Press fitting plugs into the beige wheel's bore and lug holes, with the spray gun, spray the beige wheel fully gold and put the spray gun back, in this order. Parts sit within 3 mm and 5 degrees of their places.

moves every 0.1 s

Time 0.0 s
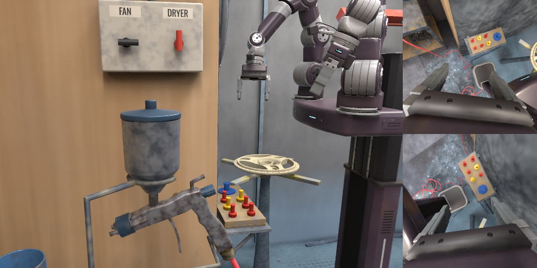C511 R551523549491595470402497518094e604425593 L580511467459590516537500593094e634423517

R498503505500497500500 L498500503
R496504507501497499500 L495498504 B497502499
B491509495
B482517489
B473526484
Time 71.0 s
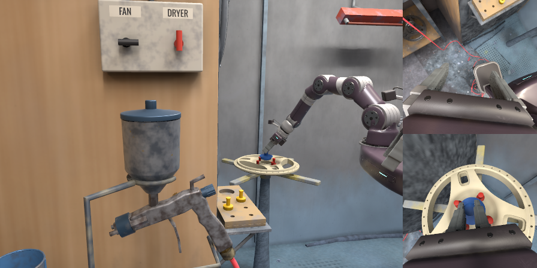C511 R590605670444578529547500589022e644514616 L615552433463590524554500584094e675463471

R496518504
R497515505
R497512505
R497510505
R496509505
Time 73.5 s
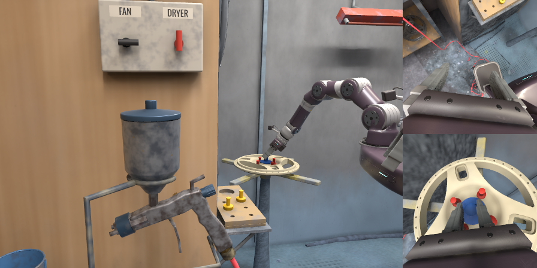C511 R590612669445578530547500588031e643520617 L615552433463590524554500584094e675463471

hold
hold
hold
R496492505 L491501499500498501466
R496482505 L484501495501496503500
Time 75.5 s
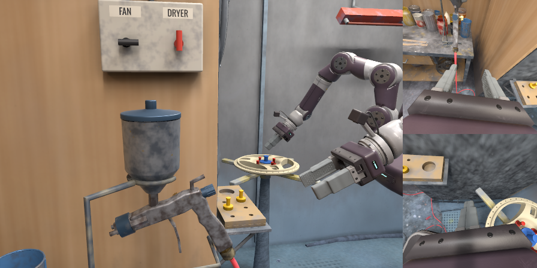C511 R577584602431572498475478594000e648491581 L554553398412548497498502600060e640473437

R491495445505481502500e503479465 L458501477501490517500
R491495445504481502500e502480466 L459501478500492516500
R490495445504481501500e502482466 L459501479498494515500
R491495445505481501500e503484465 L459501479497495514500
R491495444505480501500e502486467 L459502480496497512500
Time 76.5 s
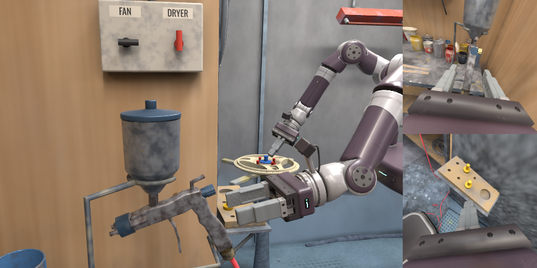C511 R567576539440573467423460550000e643481560 L513556379403517485485500599060e613498423

R493495446504481501500 L494501503
R493495448505481501500
R493496452504483501500
R494497463503487501500
R496499475502491501500
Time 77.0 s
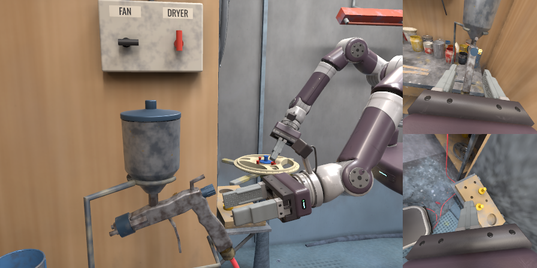C511 R564573515450575458414456524000e639479551 L512556379403517485484500599060e612499423

R498501489500495501500
R499502498499498500500
hold
hold
L490501501
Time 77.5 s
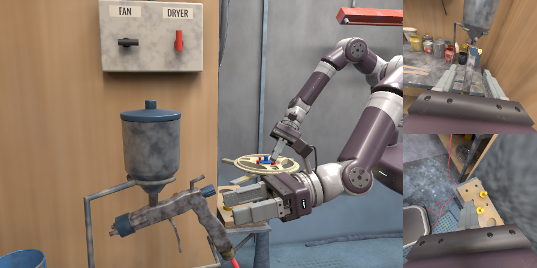C511 R563573513451575456413455521000e638479550 L512556379403517485484500599060e612499423

L480500500499500501484
L471501500
L467502499
L467504498
L470505498
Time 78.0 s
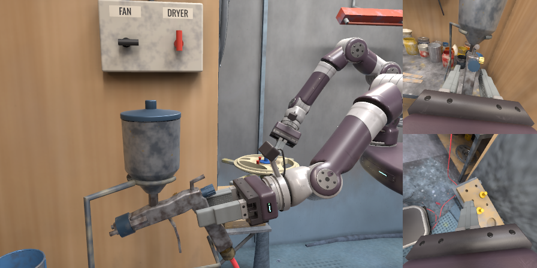C511 R563573513451575456413455522000e638479550 L496557377402516485485501599044e604509422

L476505499
L482504501
L487502502
L492501503
L498501504
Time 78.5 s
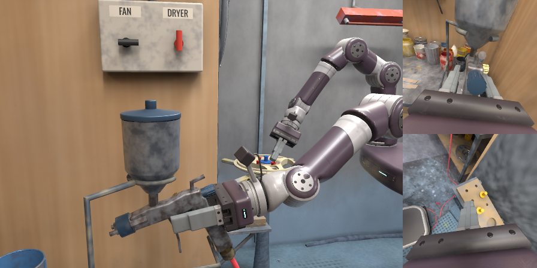C511 R563573513451575456413455522000e638479550 L487558375403517485485501599044e599519422

L501500505
hold
L501500505500500501460
L501500506500500501460
L501500506500500501472
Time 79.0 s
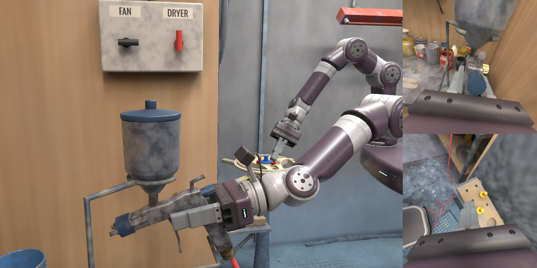C511 R563573513451575456413455521000e638479550 L487558375403517485485501599027e599520422

hold
hold
hold
hold
hold
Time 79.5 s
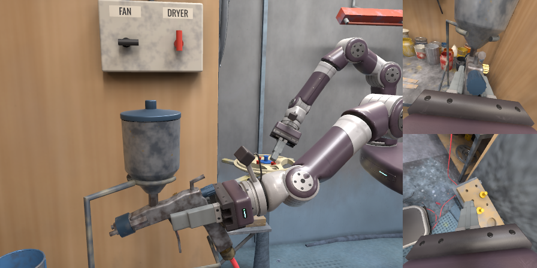C511 R563573513451575456413455521000e638479550 L487558375403517485485501599027e599520422

L502493505
L503484505
L507476506
L513470508
L528475511
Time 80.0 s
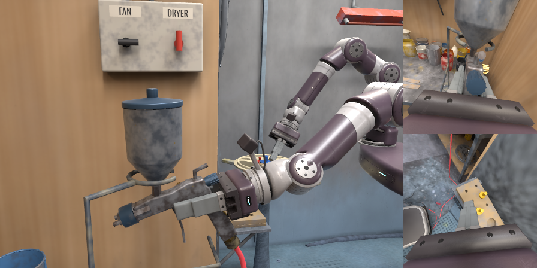C511 R563573513451575456413456521000e638479550 L490552376403518484484500599027e601513423

L540483512
L545491514499501502500
L543495517499503500500
L542498522499505498500
L541501529499508495500
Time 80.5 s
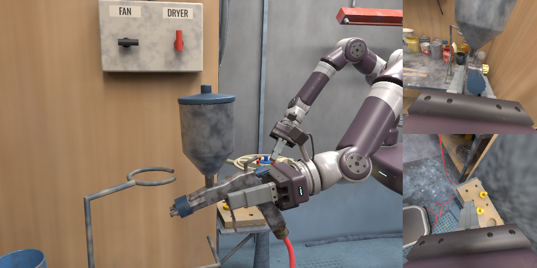C511 R563573513451575456413456521000e638479550 L511552381403520487487502599028e614495425

L540504537498511492500
L538507543498514491500
L537509546498515491500
L536510546498515490500
L536510545498515489500
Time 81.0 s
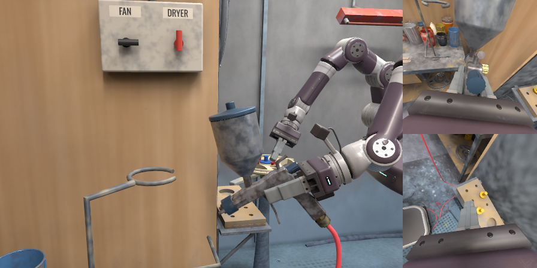C511 R563573513451575456413456521000e638479550 L535559404410541512515506599027e625484430

L537510545498515490500
L538510546498515490500
L538511546499515490500
L537510546499515490500
L537511545499515489500
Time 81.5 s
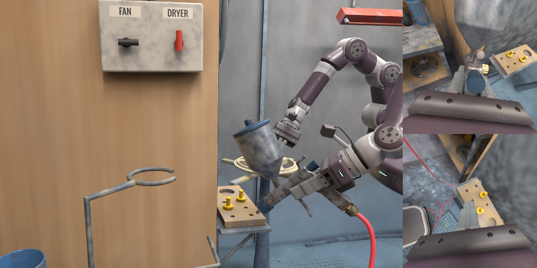C511 R563573513451575456413455521000e638479550 L555566423425559530540504591027e633476436

L537510543498515489500
L534509541499514491500
L526506533500510494500
L518504523500507496500
L508500513501504498500
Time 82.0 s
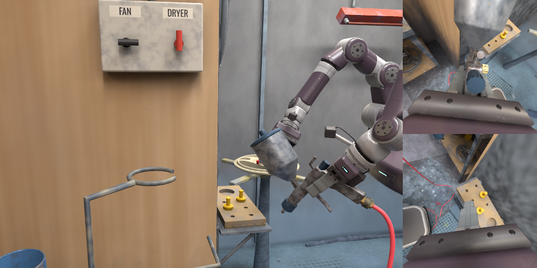C511 R563573513451575456413455521000e638479550 L572572440445572542560498580027e637472442

hold
hold
hold
hold
hold
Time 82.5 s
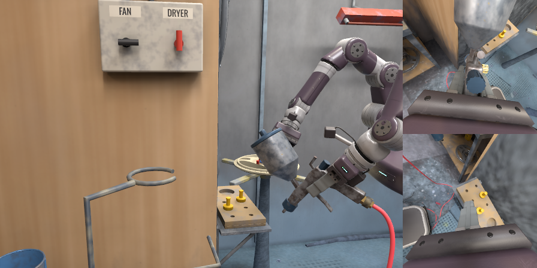C511 R563573513451575456413455521000e638479550 L572572441445572543560497580027e637472442

L498498504
L498498505
L498498505
L498498504
hold
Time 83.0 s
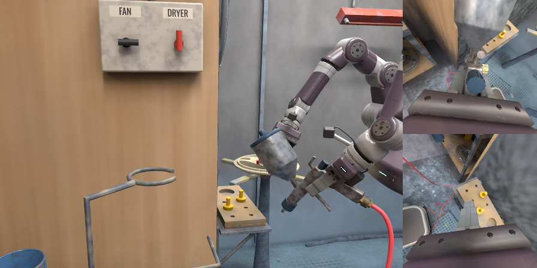C511 R563573513451575456413455521000e638479550 L572572441445572543560497580027e637472442

L499498503
L499498503501500502500
hold
hold
hold
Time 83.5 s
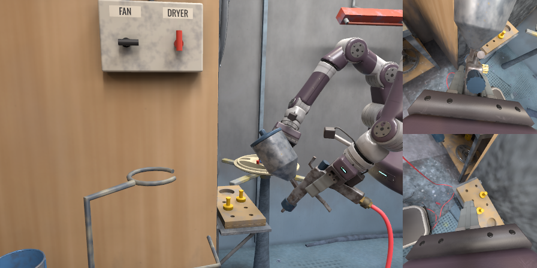C511 R563573513451575456413455521000e638479550 L572572441445571543560498580027e637473442

L499497503500500501500 B500500497
B501498490
B502496479
B502494468
B503493459
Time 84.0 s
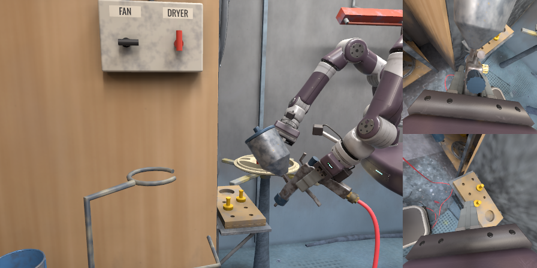C511 R564573524448575460415455528000e640479554 L568572452448571547566498576027e633472447

B504491450
B504490441
B504489433
B505488427
L494501498 B505487423
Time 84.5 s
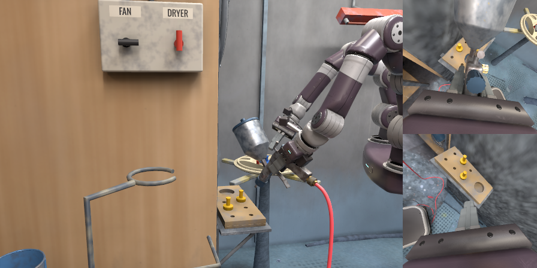C511 R571573558440575473424455547000e648480568 L558572488460571558581498558027e617474465

B505487420
B505487418
B506486417
B506486418
B505486421
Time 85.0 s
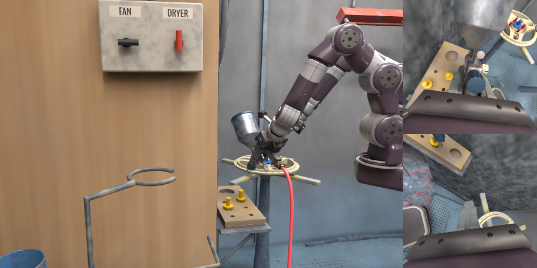C511 R587573593435575490439456565000e666480584 L555572529477571566594498534027e606474494

B505487425
B505488431
B506488435
B505489443
B504492454
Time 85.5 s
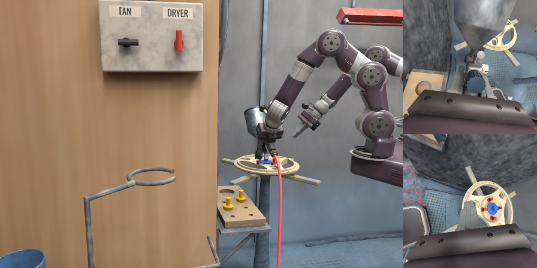C511 R613574623434575507458456579000e681482594 L566572570496571570600498508027e600477521

R491501503 L491501500501500500500 B503495464
R499496501 B502496474
B500497485
hold
L498499501
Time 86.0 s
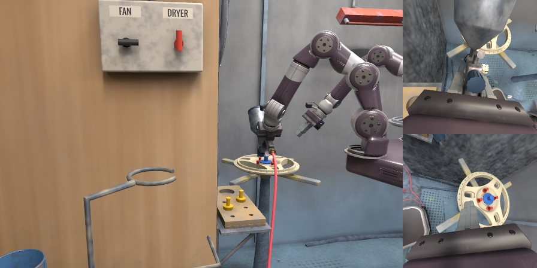C511 R620573629435575512464455582000e688482596 L570572579500571570600499502027e601477531

R496499504 L496499501501500499500
hold
hold
hold
R499500503 L501498502
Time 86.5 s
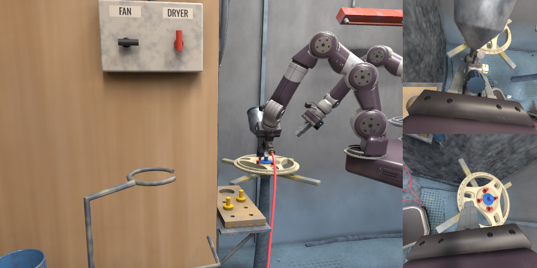C511 R620573629435575512464455582000e688482596 L569572579500571570600498502027e601477530

hold
R492497500499499502500 L498495506500500501500
R486493496499499505500 L497489511498500501500
R476487489499498509500 L496482519495500502500
R466482484498497513500 L495476526494500503500
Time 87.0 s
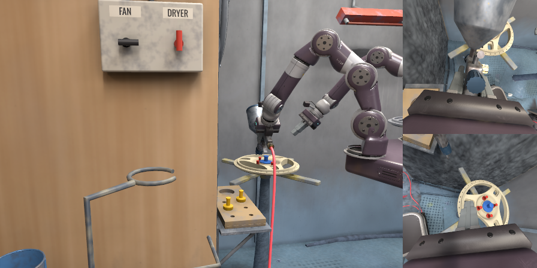C511 R612570625428569510466453581000e687484595 L569568585498576565600501503027e604475533

R458479480497496515500 L494470533493499504500
R454478478497495517500 L493467537492499504500
R453476477497495518500 L493465539492499503500
R454476476497495519500 L493465539492499503500
R456476477497496518500 L494466538492499503500
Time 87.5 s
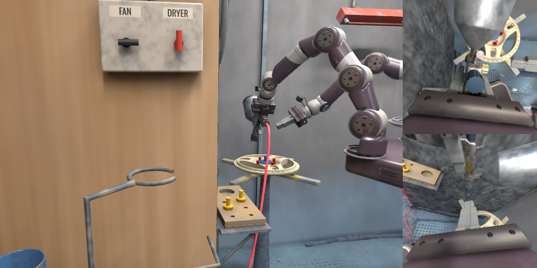C511 R589559612411545500474448581000e682490591 L567554603491587549600508504027e611471541

R460478479498496517500 L495468536493500503500
R468483484498496513500 L496474529495499503500
R478488490499497510500 L497481520497499503500
R488493495499499506500 L499488512
R494496499 L500491508
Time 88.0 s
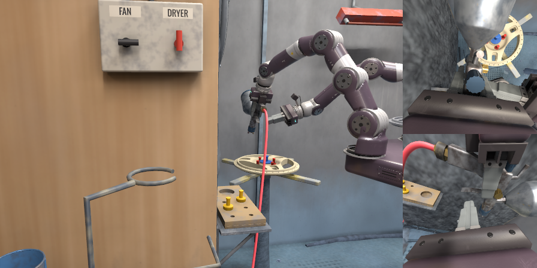C511 R577552606404529496480445581000e676495589 L566545613487590541599513504027e611473548

R497498501 L500494504501500500500
L499495503
hold
hold
hold
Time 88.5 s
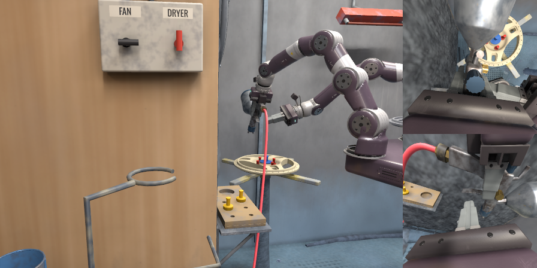C511 R576552606404528496480445581000e676496589 L565545614487590541599512504027e611473548

hold
hold
R498499502
hold
hold
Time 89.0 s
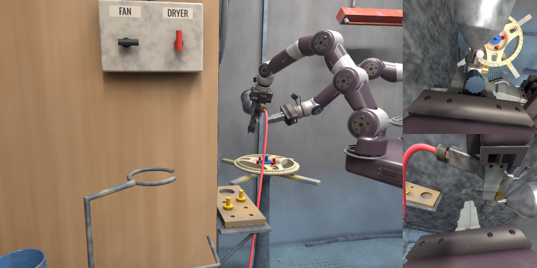C511 R576552605404528496480445581000e676495589 L566545614487590541599512504027e611473548

hold
hold
hold
hold
hold
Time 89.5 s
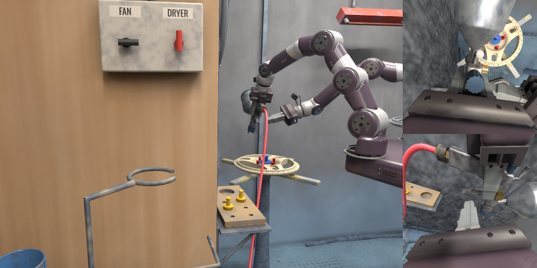C511 R576552605404528496480445581000e676495589 L566545614487590541599512504027e611473548

R493501502 L498495503
R486503501500499501500 L497494503500501500500
R479506500
R475507500500500501500
R474506501
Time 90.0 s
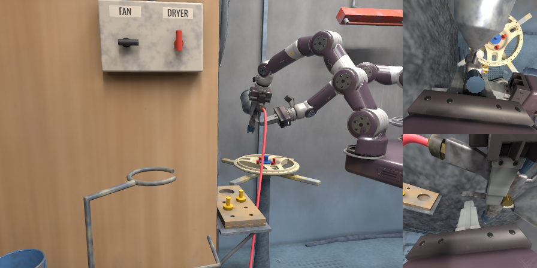C511 R567555605404528495480445581000e671500590 L565545614487591540599512503027e611474549

R476505501
R481501499
R486498499 L500495502
R492498500
R496498501
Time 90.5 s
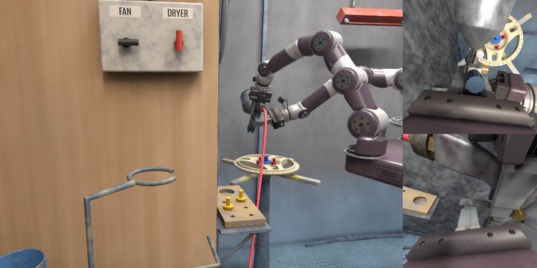C511 R561555604404528496481445581000e666504590 L565545614487591540599513503027e611474549

hold
hold
R500485493
R503473485 L500496503
R507476487501500500500 L505495503
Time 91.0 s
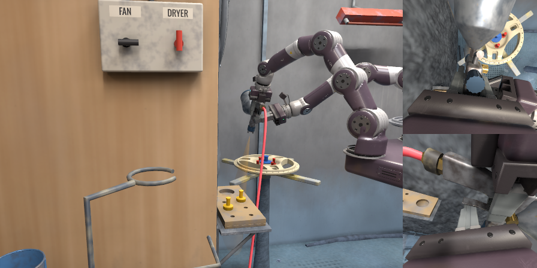C511 R562550601404528497481445582000e668500587 L565544613487592538599512503027e611473548

R509487493 L510496506503500499500
R510493497501499500500 L513499507503501499500
R510494499500499499500 L514501507503501498500
R511494499500500499500 L514500507503501498500
R511493499501500499500 L515499506503501498500
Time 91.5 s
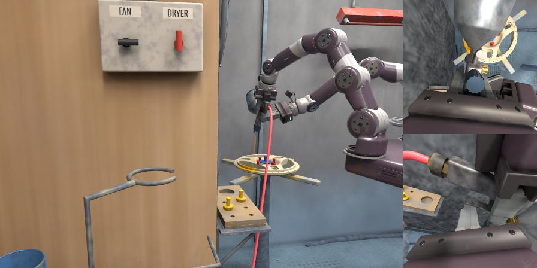C511 R570549599405531498481446582000e673495585 L572543612490592538599510501027e614472547

R511493499501500499500 L515499506504501498500
R511494499 L515499506504500498500
R511494499501500500500 L515500506503500497500
R511494500501500499500 L515500506
R511494500500500499500 L515500506503501498500
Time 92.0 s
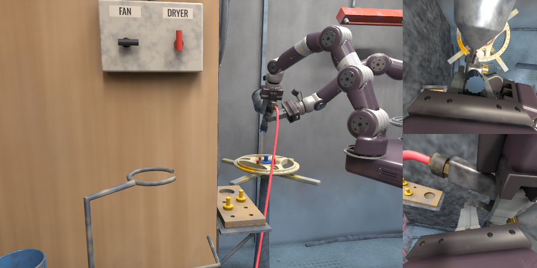C511 R577549599406534500480446582000e679491584 L580543612494592539600507499027e617470546

R511494500500500499500 L516500506503501498500
R511494500501500499500 L516500505503500497500
R511494500501500499500 L515500506503500497500
R511494500 L515500506
R511494500500500499500 L515500506503500498500
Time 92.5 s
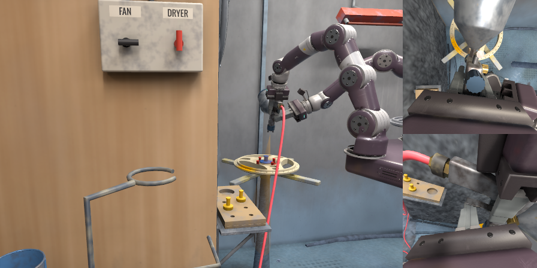C511 R584549599407537501480447582000e684487582 L587543612498592538600504498027e620469544

R511495500 L516500506503501497500
R511494501501500499500 L516500505503501497500
R511495501501500499500 L515500505503500498500
R511494501e527480484 L515500505503500498500e521487472
R511495501500500499500 L516500505503500497500
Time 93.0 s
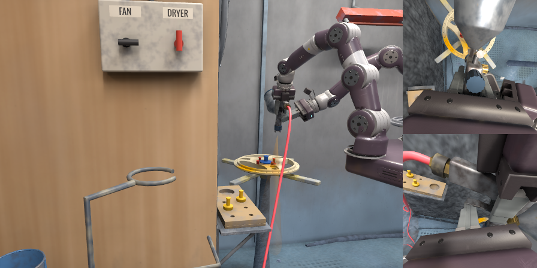C511 R593549599409541503479447582000e689484581 L595543612502592539600500495027e623467543

R510494501500500499500 L515500506503500497500
R510495501500500499500 L515500505503500497500
R510495501501500499500e528482483 L516500505502500498500e521488471
R511495501501500499500e529482483 L516500505502500498500
R511495501e530484483 L516500505503501497500
